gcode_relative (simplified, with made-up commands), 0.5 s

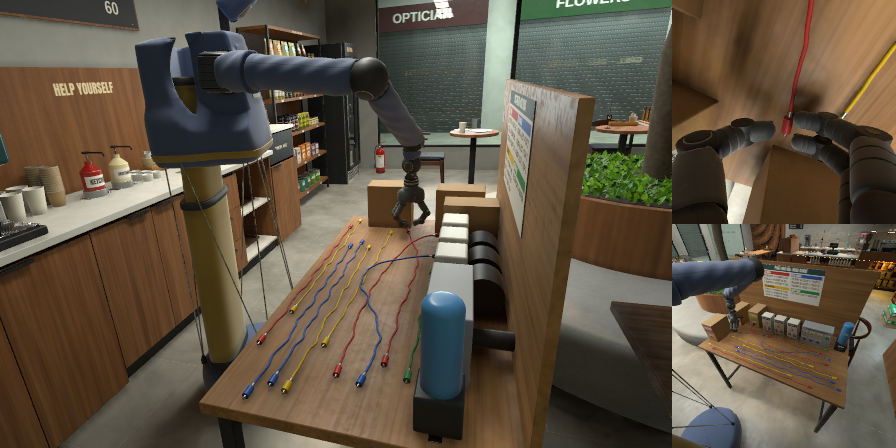R 767 -120 41, 0 7 -100, -99 -12 -1, 19, tips 0 -22 158, 15 20 160, -15 20 160. Base. Camera 543 -1743 637, -5 94 -34, 100 4 -5

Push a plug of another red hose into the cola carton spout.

G91 G1 X-5.2 Y3.2 Z-28.3 A-0.4 B0.3 C5.0 S19.6
